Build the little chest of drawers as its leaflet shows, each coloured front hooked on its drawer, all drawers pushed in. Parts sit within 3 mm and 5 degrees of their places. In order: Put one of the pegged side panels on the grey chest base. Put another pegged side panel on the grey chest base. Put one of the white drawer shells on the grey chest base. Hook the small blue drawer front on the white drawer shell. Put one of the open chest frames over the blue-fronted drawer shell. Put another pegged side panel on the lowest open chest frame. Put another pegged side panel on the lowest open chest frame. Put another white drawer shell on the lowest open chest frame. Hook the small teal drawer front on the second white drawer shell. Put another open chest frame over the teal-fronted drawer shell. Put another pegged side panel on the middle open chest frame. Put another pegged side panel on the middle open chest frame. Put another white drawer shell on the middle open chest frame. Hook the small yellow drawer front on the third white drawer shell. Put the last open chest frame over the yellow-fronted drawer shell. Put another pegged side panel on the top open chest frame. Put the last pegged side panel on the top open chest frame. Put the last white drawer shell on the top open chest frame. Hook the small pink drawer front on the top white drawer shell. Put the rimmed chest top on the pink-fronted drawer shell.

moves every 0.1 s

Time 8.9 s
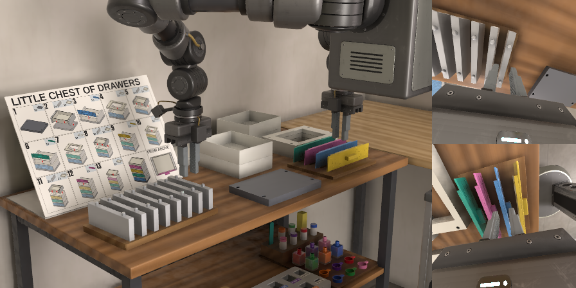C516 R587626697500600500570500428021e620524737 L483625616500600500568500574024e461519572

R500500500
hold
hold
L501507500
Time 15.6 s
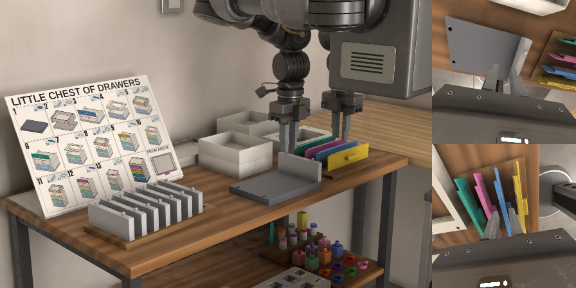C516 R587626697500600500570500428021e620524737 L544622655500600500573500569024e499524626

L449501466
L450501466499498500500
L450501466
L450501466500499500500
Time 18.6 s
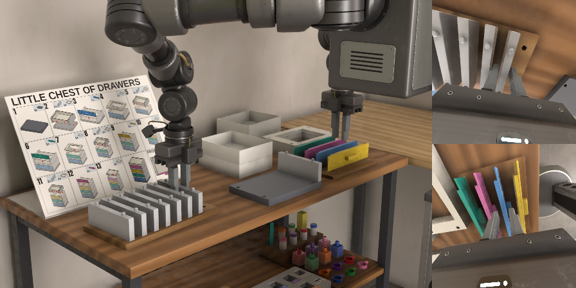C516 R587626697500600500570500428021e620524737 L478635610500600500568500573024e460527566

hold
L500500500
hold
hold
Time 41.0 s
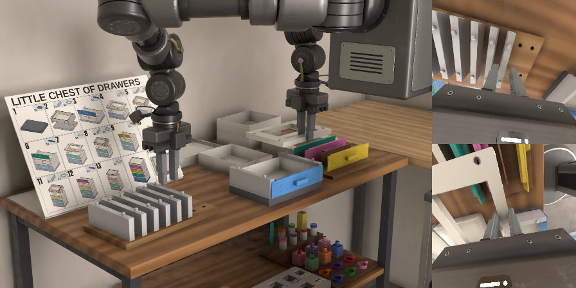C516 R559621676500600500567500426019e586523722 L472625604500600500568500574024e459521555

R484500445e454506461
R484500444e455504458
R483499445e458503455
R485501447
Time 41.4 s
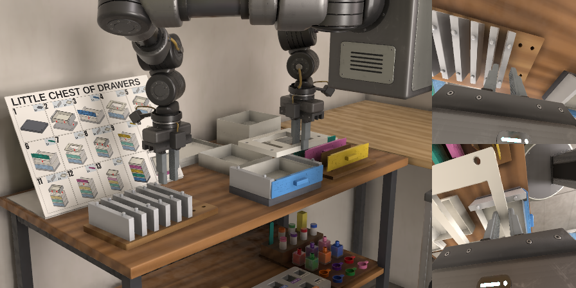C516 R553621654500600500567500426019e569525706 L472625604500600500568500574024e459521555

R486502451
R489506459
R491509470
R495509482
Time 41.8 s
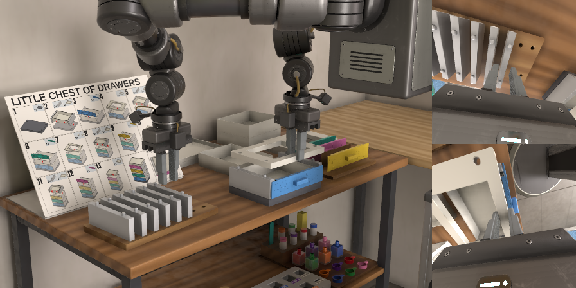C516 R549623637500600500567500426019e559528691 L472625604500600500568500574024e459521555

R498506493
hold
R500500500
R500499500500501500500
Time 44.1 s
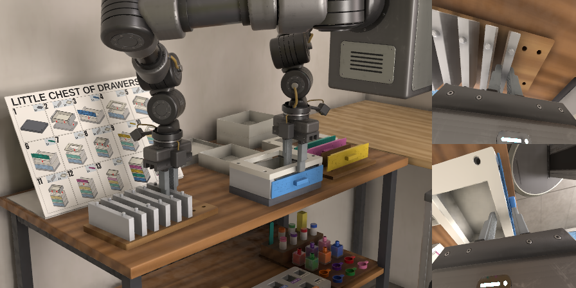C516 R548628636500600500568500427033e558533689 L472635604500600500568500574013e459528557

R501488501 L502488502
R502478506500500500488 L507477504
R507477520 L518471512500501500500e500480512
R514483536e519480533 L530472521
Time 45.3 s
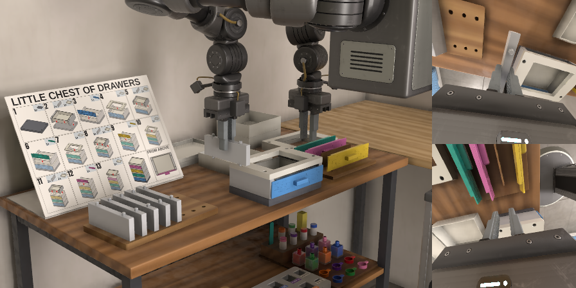C516 R563621679500600500569500428021e590522725 L508612630500600500569500572013e469515593

R520506554 L549496533e531498549
R518505553 L547498533500501500500e533501546
R518505550501499500500 L548499533e537502545
R516505544 L548500533501501499500
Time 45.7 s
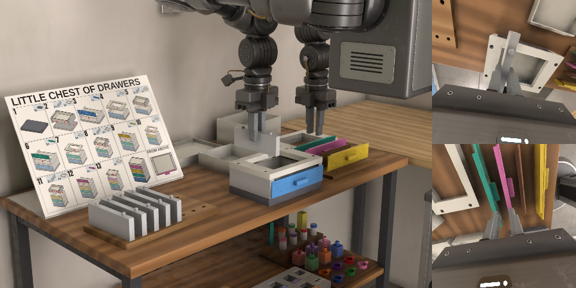C516 R570623701500600500569500428021e609521734 L527611643500600499570501571013e483515612

R512508534 L548500533501501499500
R509509524500500500500 L547500532
R504507513 L544501530500501500500
R502503505 L540504527
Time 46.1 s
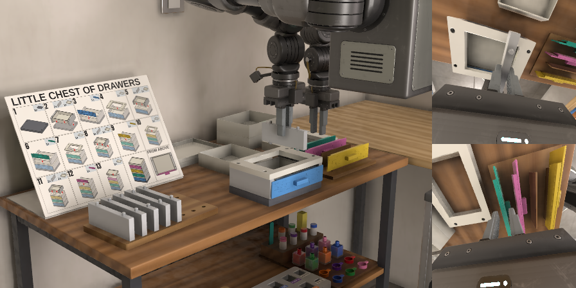C516 R574626711500600500570500428021e617522737 L545611656500600500571500570013e498517626

L530508521
L521510515
R499499499 L510508508
hold
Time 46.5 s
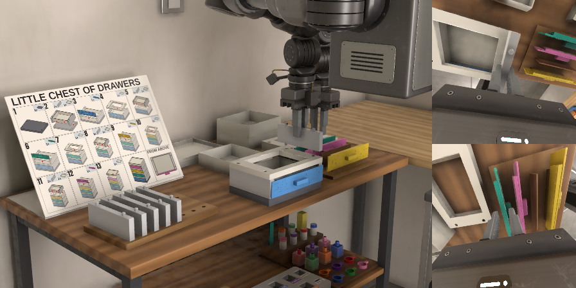C516 R574626711500600500570500428021e617522737 L555614663500600500571500570013e508520632

hold
hold
hold
L501502499500502500500
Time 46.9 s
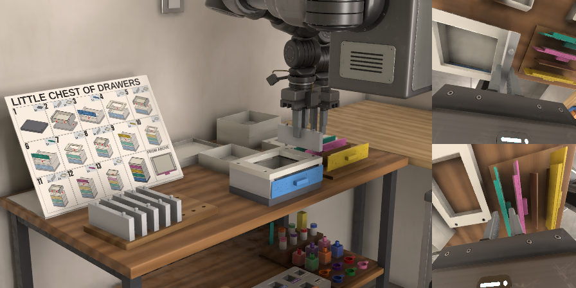C516 R574626711500600500570500428021e617522737 L554615663500600500571500570013e508521632

L501505499500503500500
L500507499
R500500500 L500506499
L500505499
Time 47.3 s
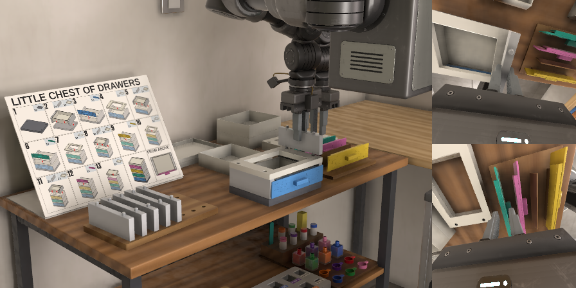C516 R574626711500600500570500428021e617522737 L555617662500600500573500568013e508522633

L500505500
hold
L500502500
hold
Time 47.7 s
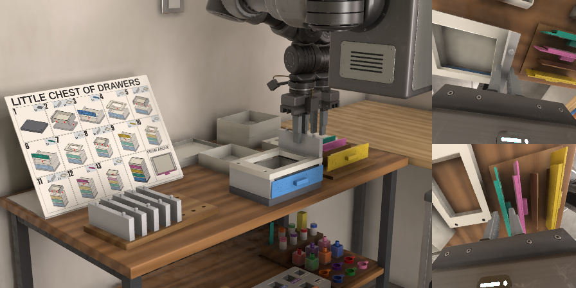C516 R574626711500600500570500428021e617522737 L555618662500600500573500568013e508523633

hold
hold
L500500500500500500511
hold
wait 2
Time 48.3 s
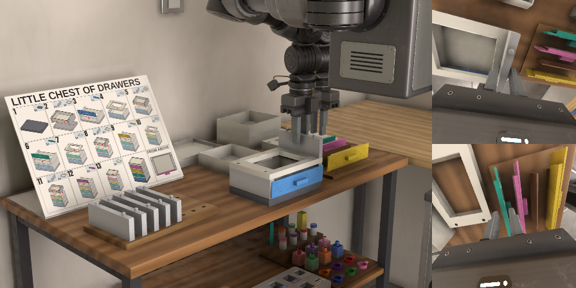C516 R574626711500600500570500428021e617522737 L555618662500600500573500568024e509523633

L500498499
L499488499
L498477498
L490469493e487474493
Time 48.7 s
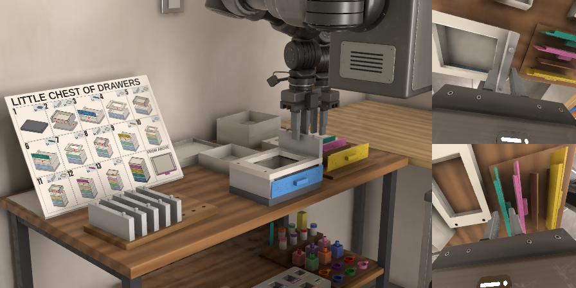C516 R574626711500600500570500428021e617522737 L554614662500600500573500568024e508520632

L480469485e480465487
L466481476500499500500e472468480
L458495470
L453505466
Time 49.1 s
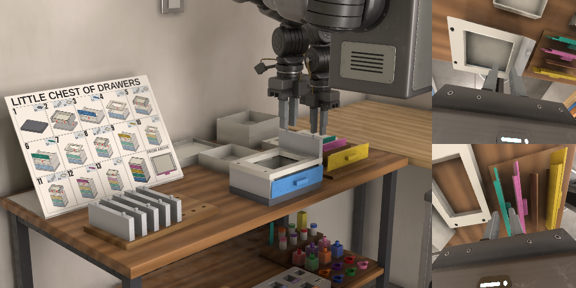C516 R574626711500600500570500428021e617523737 L543606654500600501572500569024e497509625

L452509466499499500500
L453511466499498500500
L454511466
L454510466500499500500
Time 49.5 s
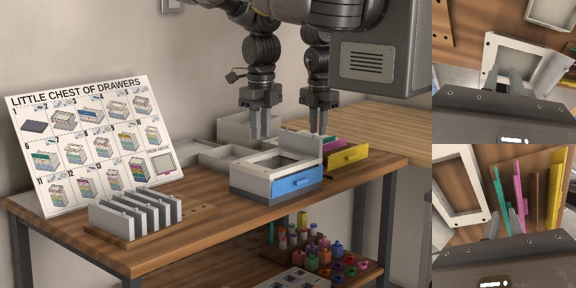C516 R574626711500600500570500428021e617522737 L525610641500600500571500570024e481512610

L454510467
L453510466500499500500
L454510467
L454510466500499501500
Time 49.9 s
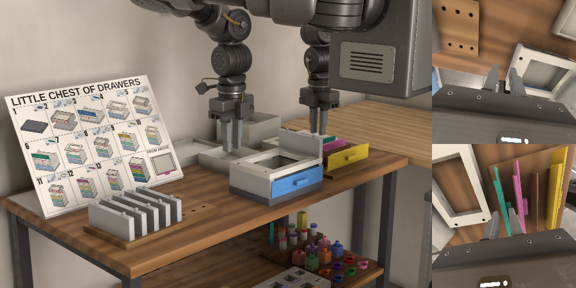C516 R574626711500600500570500428021e617522737 L507614627501600500570499571024e468514591

L454510467500499501500
L454510467
L453510466500498500500
L454510466
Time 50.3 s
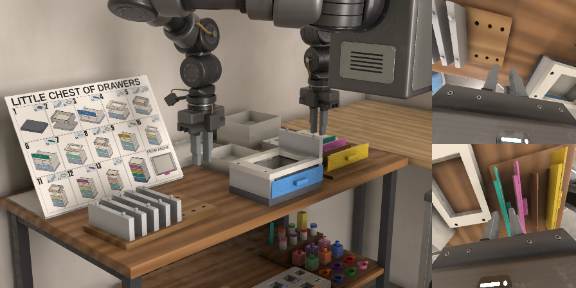C516 R574626711500600500570500428021e617522737 L489618614500600500569500572024e461517570

L454510467e492502454
L457510469500499500500e495499460
L461509473e497502465
L470510478e498509471
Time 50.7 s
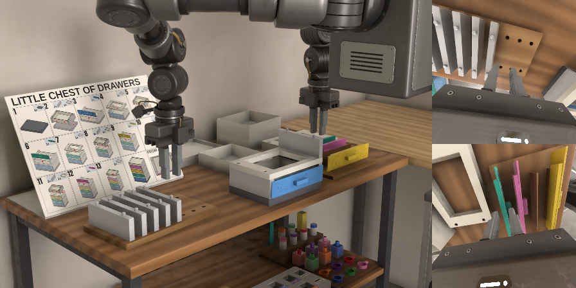C516 R574626711500600500570500428021e617523737 L472622602501600500568499573024e458517553

L479510485e499511481
L489507492
hold
hold
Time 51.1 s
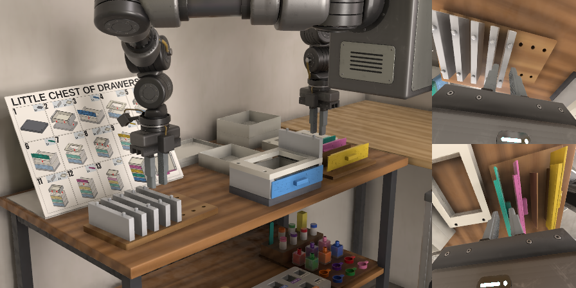C516 R574626711500600500570500428021e617522737 L466625597501600500568499573024e458520548

hold
L500500500
L500504500
L500511500
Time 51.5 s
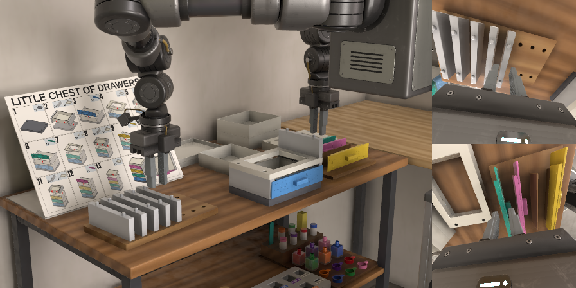C516 R574626711500600500570500428021e617522737 L466625597500600500568499573024e458520548

L501517501
L501521500
L500520500
L500517499
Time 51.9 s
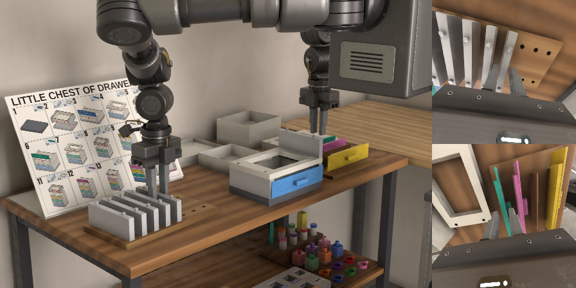C516 R574626711500600500570500428021e617522737 L467633598500600500568500573024e459525550

L500511500
hold
hold
hold
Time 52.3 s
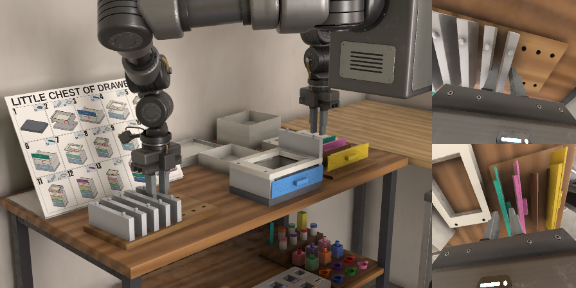C516 R574626711500600500570500428021e617522737 L467635598500600500568499573024e459527550

L501500500500500500476
hold
hold
hold
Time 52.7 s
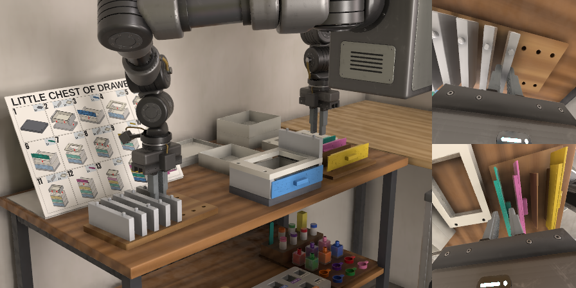C516 R574626711500600500570500428021e617522737 L467635598500600500568499573013e459527550

L500498500
L502489501
L506479503
L518474511
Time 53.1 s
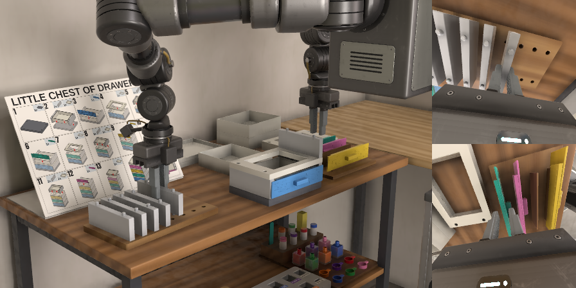C516 R574626711500600500570500428021e617522737 L468630599500600501568499573013e459525550

L530475518
L540479524499501500500e502488534
L545482527
L546484528500502500500
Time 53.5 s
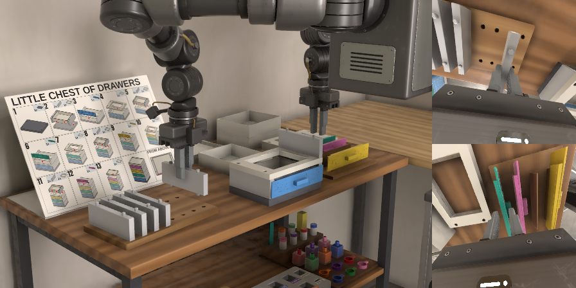C516 R574626711500600500570500428021e617523737 L483622608500600500569500573013e459520561

L546485527
L546485526500501500500
Re500500500 L546484527500501500500e515491550
L546484528e519489552
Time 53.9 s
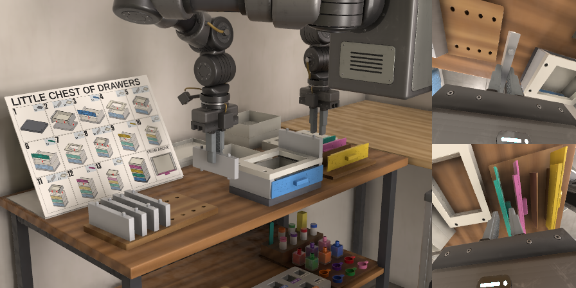C516 R574626711500600500570500428021e617523737 L501616619500600500570500571013e463518579

L545485528500501500500
L543490525500501499500
L538495522
L530502517500501500500
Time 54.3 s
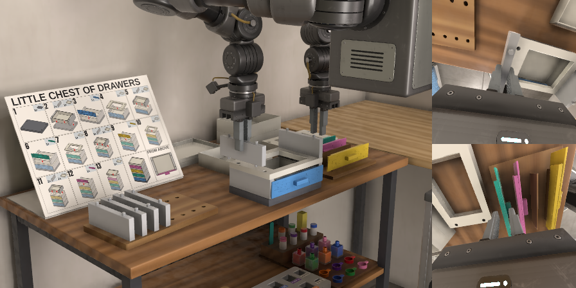C516 R574626711500600500570500428021e617522737 L517613629500600500571500571013e471516596

L521506512500501500500
L512506507
hold
hold
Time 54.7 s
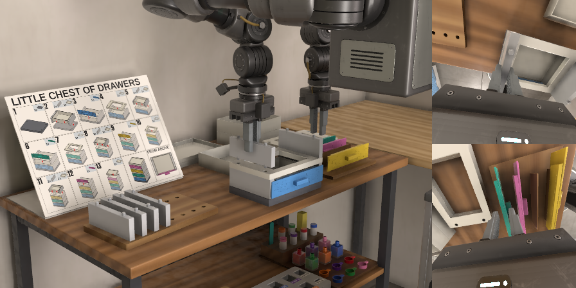C516 R574626711500600500570500428021e617522737 L521615631500600500571500570013e475518603

hold
hold
hold
L500503499500501500500
L500505499500502500500
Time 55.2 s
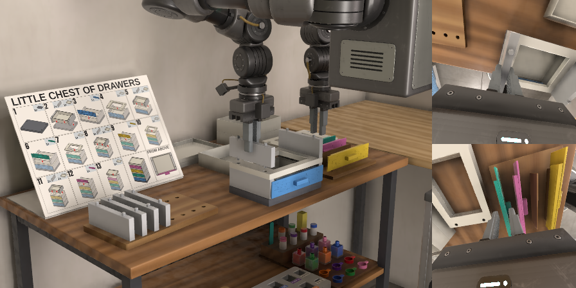C516 R574626711500600500570500428021e617522737 L521615631500600500572500570013e475518603

L499507499500502500500
L499506499
L500505499
L500504500
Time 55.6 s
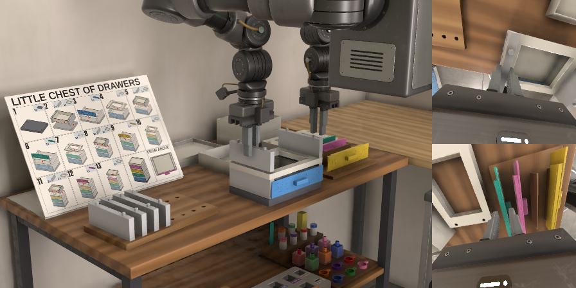C516 R574626711500600500570500428021e617522737 L521617631500600500573500568013e475521603

L500504500
hold
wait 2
L500501500500500500511
hold
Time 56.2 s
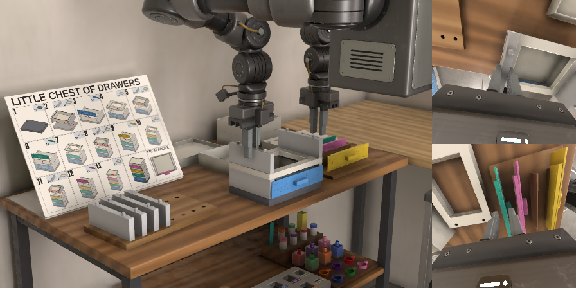C516 R574626711500600500570500428021e617522737 L521618631500600500573500568013e475521603

hold
hold
hold
hold
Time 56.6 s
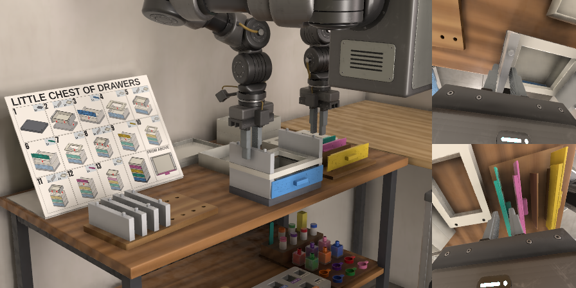C516 R574626711500600500570500428021e617522737 L521619631500600500573500568024e475522603

L501493500
L500481500
L497471506e502471501
L493466517e504469502
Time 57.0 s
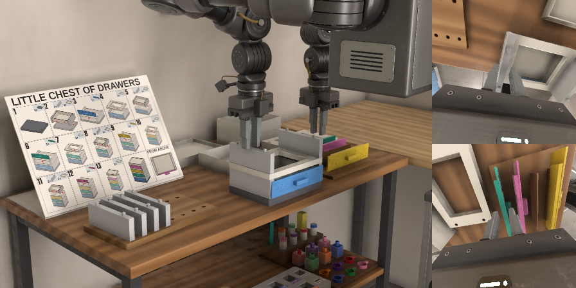C516 R574626711500600500570500428021e617522737 L520611632500600500573500568024e475516602

L488473532500500500497e507475506
L483485545
L479498552
L478508553
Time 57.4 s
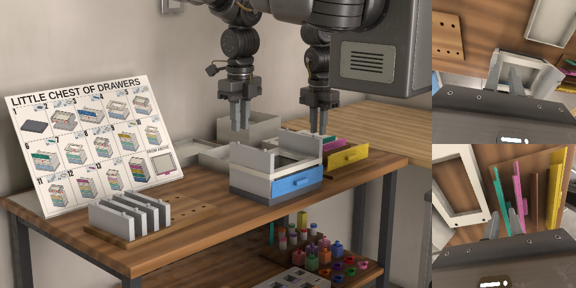C516 R574626711500600500570500428021e617523737 L513606649500600500573500569021e478510606

L479516551
L480525549
L481531547
L481535545500499501500
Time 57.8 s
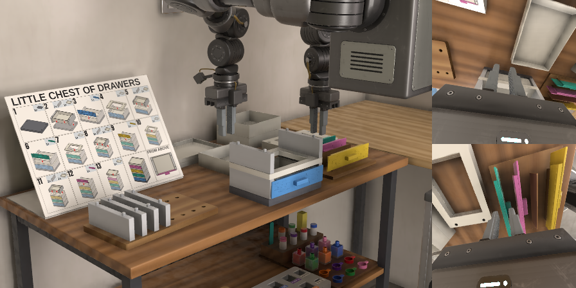C516 R574626711500600500570500428021e617523737 L505616668501600500573500569021e486517616

L482534543
L484533540
L487529533
L490525524
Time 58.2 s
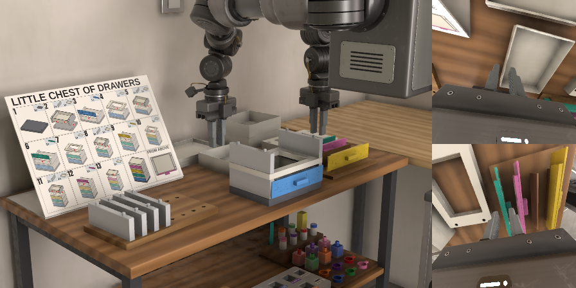C516 R574626711500600500570500428021e617523737 L499628683501600499572500569021e500528627

L494517515
L497509506
hold
hold
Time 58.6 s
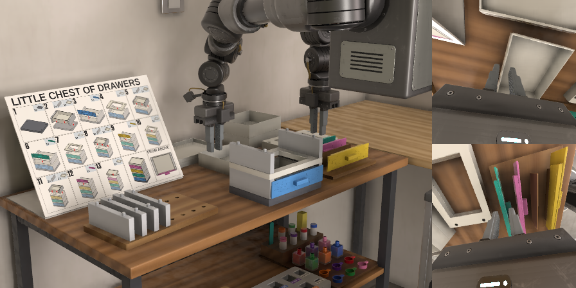C516 R574626711500600500570500428021e617523737 L498631685500600500572500569021e506534630

hold
L500507500
L500514500
L500520500
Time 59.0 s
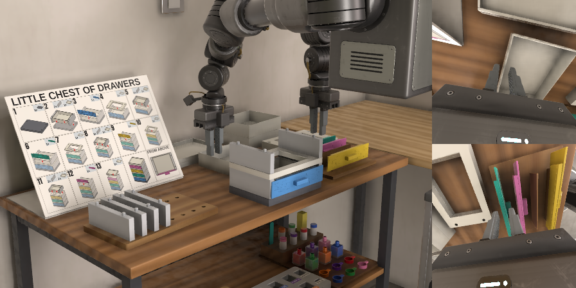C516 R574626711500600500570500428021e617523737 L498634685500600500572500569021e508536631

L500521500
L500519500
L500514500
L500508500
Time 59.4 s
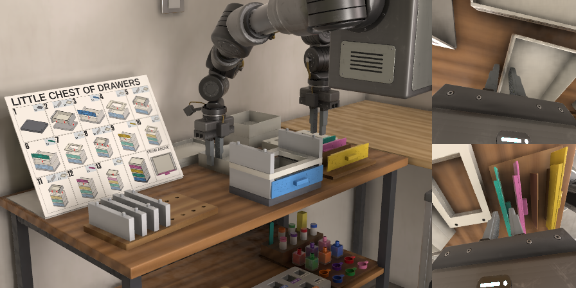C516 R574626711500600500570500428021e617523737 L498641685500600500572500569021e512542632

hold
hold
hold
L500500500500500500479
hold
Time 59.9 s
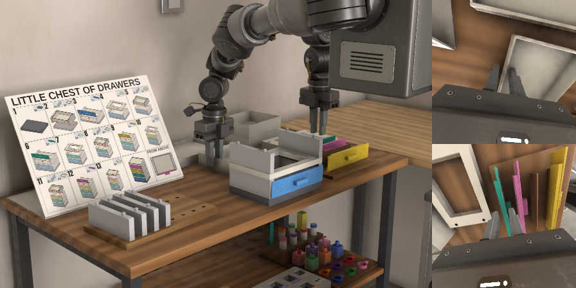C516 R574626711500600500570500428021e617523737 L498641685500600500572500569017e513543632

hold
hold
L500498499
L500487498
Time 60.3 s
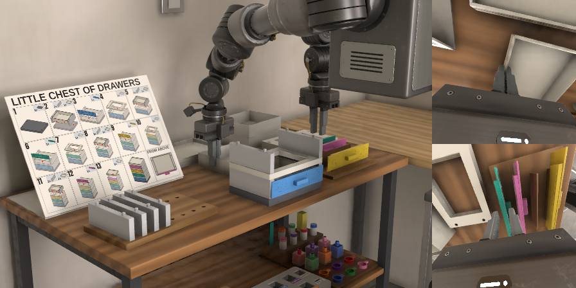C516 R574626711500600500570500428021e617523737 L498641685500600500572500569002e513543632

L499475496500501500500
L496461490500504500500
L494453483500507499500
L493447478500509499500
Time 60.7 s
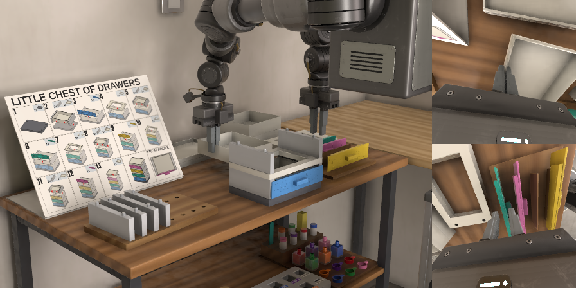C516 R574626711500600500570500428021e617523737 L497628682499600500575501566002e500530627

L494446475500510499500
L495446474500512500500
L495448473499514500500
L499461472499517499500
